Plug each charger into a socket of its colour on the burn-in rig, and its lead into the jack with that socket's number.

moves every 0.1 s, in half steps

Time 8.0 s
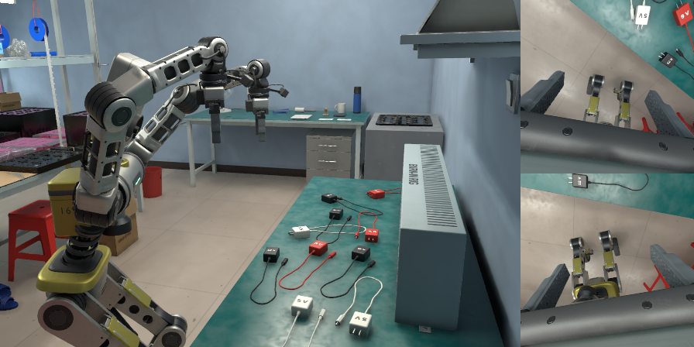C515 R474552536500600500510500400110e422525494 L501568615500600500509500400110e437537640

hold
B500500505
B500500517
B500500533
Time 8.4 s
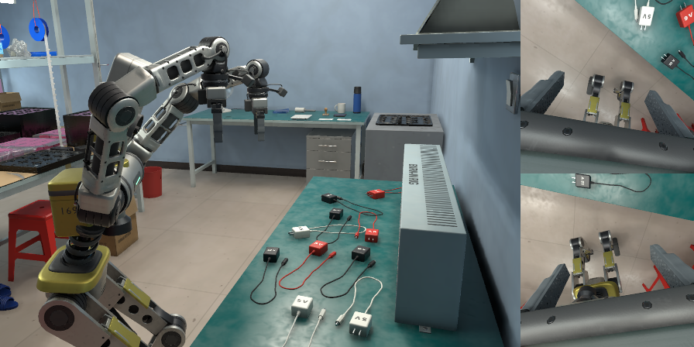C515 R475552539500600500513500401110e424525495 L499568619500600500513500401110e436537641

R500500502 L500500504 B500500548
B500500559
R500500502 B500500566
R500500502 B500500568
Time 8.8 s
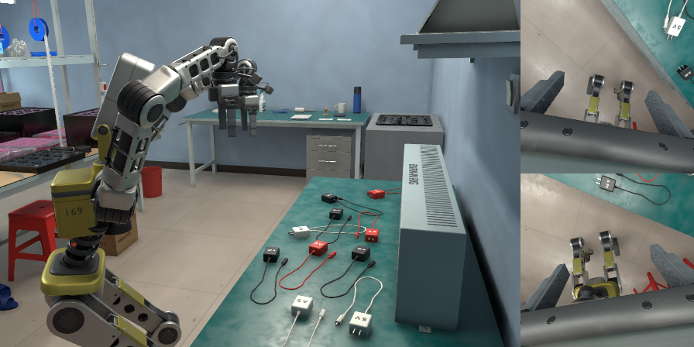C515 R479552554500600500528500404110e436525503 L490568637500600500528500404110e423537650

L498500500 B500500567
B500500560
B500500550
B500500536
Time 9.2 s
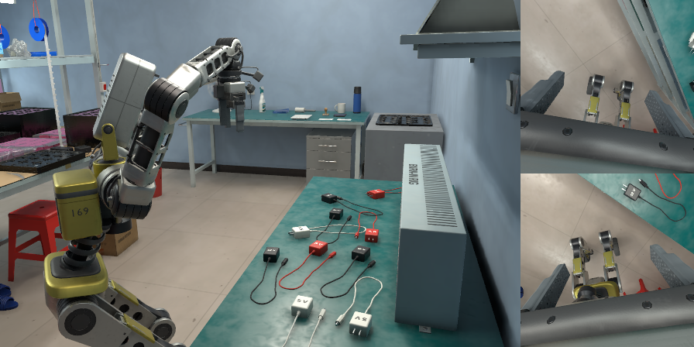C515 R481552575500600500547500412110e448525515 L475568658500600500546500411110e408537657

L502500498 B500500521
R500500498 B502500510
R500500496 L502500498 B507500513
R502500500 B516500528
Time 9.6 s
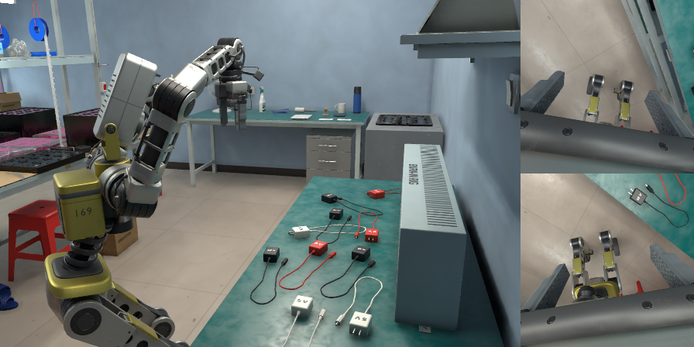C515 R482552580500600500551500414110e452525519 L473568663500600500551500414110e405537658

B524501545
B531502558
L498502504 B535502565
R500500502 B537502568
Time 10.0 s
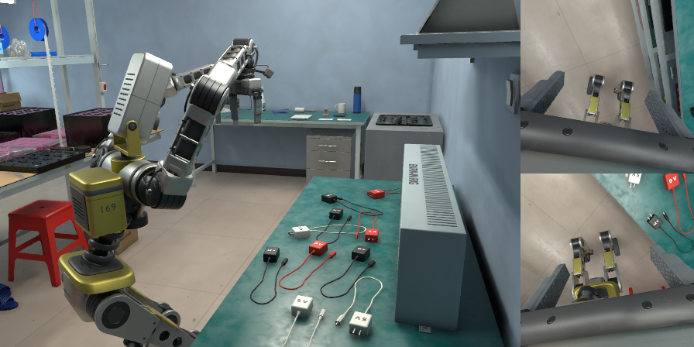C515 R491552606500600500566500424110e470525538 L466568686500600500565500424110e401537668

B536502568
B533502563
B528502553
B521501539
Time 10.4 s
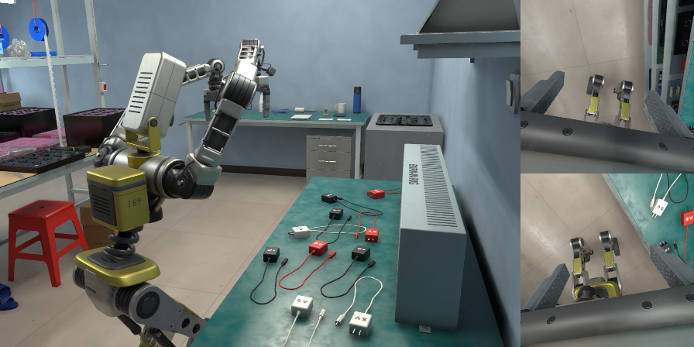C515 R494552634500600500578500437110e487525565 L456568708500600500578500437110e394537679

L500498498 B512500523
R500500496 L502498496 B505500506
R500500494 B510500489
B524500473
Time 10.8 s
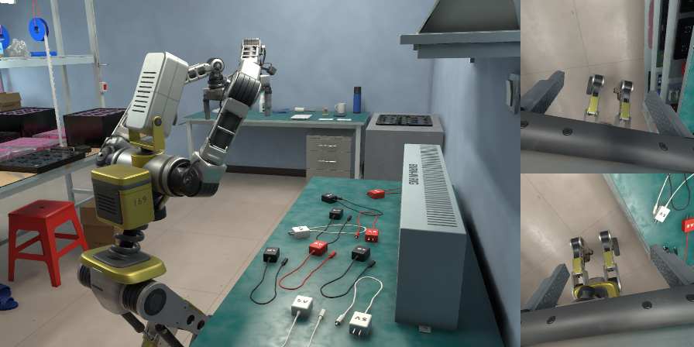C515 R496552636500600500578500438110e491525571 L458568711500600500578500437110e395537682

R506502502 L506504502 B540499458
B551498447
B556497441
L502498498 B557497441
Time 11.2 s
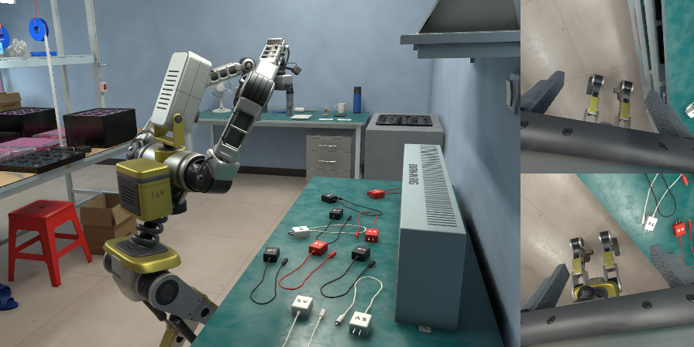C515 R515552638500600500569500427110e500525573 L488568717500600500568500427110e422537698

R500500498 B553497445
L500500500 B544498454
B531499467
R496498500 B515499483
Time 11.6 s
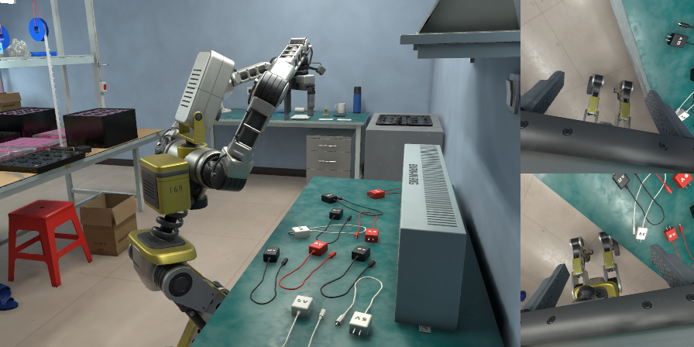C515 R535552636500600500557500418110e509525574 L519568718500600500557500418110e450537709

hold
L494498500
hold
L502500502
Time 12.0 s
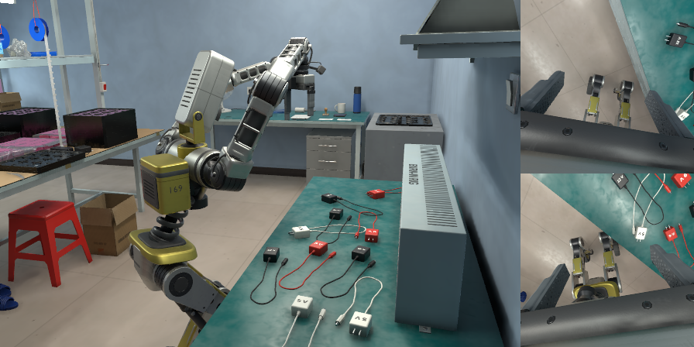C515 R534552636500600500557500418110e509525574 L518568718500600500557500418110e451537709

L502500500
hold
hold
R502500498500500500460
R516500491500500500460e516508495
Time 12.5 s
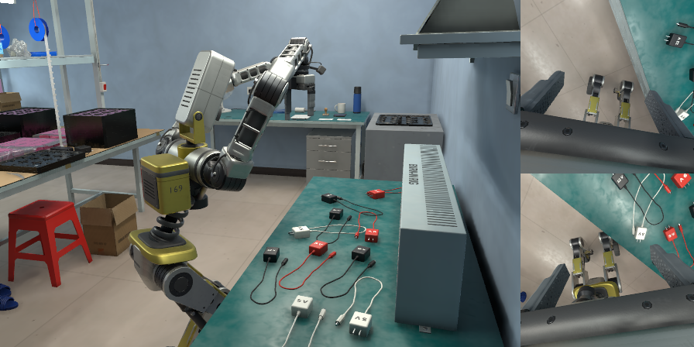C515 R534552636500600500557500418108e510525574 L519568718500600500557500418110e451537709

R535506481500502500460e532520489
R553528472502516498481e547534472
R563552466502534494500e556548456
R569566463504552490500e556556450
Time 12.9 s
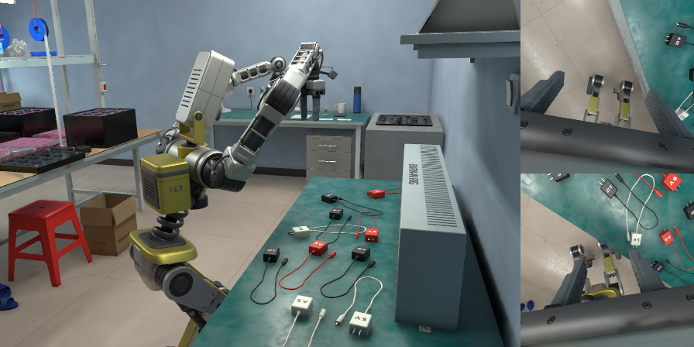C515 R545558630502600501546500411058e519532568 L519568718500600500557500418110e451537709

R569570463505568486500e544552452
R565568464503576484500e528540459
R559566466501580482500e521532471
R555564468499582482500e519528483
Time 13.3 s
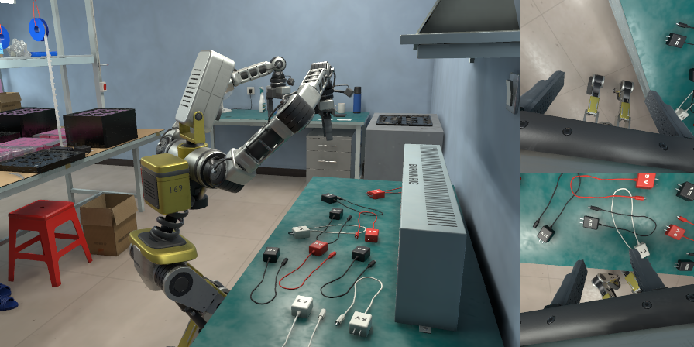C515 R559573622514599499493500400058e527542559 L519568718500600500557500418110e451537709

R553562468497582484500e520526493
R549560468493582484500
R547560468491582486500
R543560468488582488500
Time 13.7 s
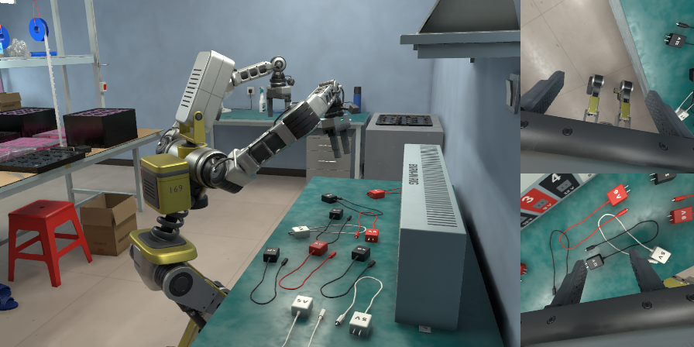C515 R570586615520596483436500423058e530546559 L519568718500600500557500418110e451537709

R541562466486582487500e525518527
R541564466484580489500
R541570466484580493500
R539574463484580495500
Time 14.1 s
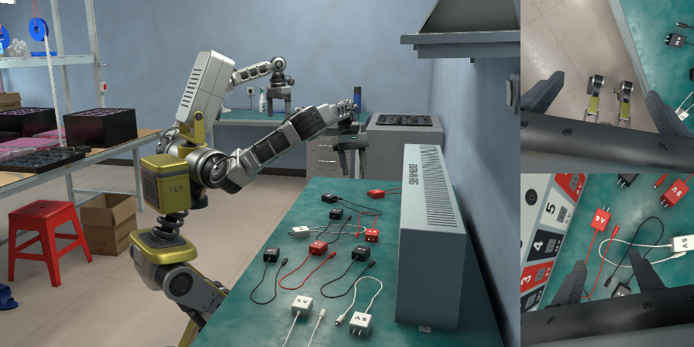C515 R579601607509592462403499475058e536550567 L519568718500600500557500418110e451537709

R539578463484578497500
R539582465484568499500
R535586467488554502500e535562531
R529580471494532500500e528558511
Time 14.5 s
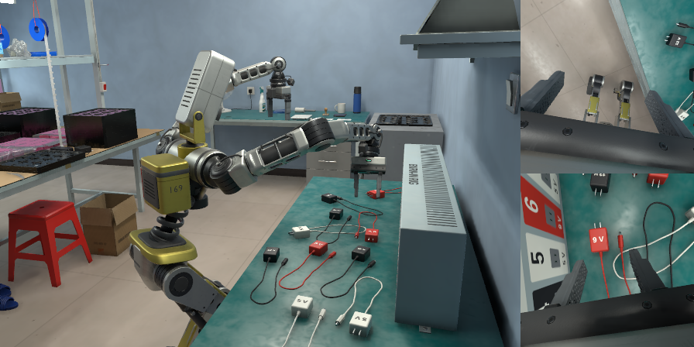C515 R587616601489587452402499522058e544561576 L519568718500600500557500418110e451537709

R523570473e518550491
R513556480
R507542486
R502522494
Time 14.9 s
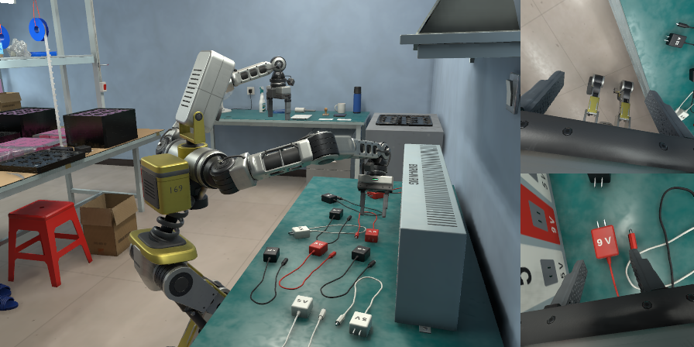C515 R591632595485587452405500531058e547569574 L519568718500600500557500418110e451537709

hold
R500500500
hold
R500502498
R496516490
